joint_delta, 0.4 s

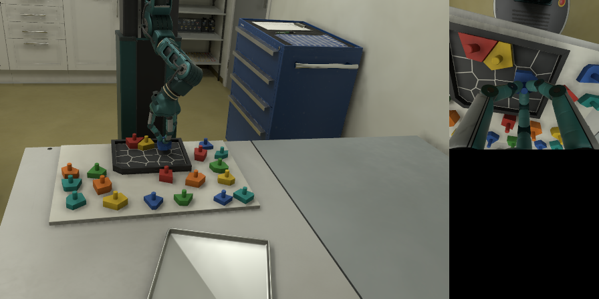R joints -11 -12 89 -32 -101 -54, 256 -26 74, 0 0 -100, 41 91 0, 7, tips 0 -12 152, 11 6 152, -10 6 152. Torso joints 825. Base. Camera 1451 -353 691, -81 37 -46, 37 92 10

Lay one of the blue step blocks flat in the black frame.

R488507476494510509493t500514493i483490489m518490489
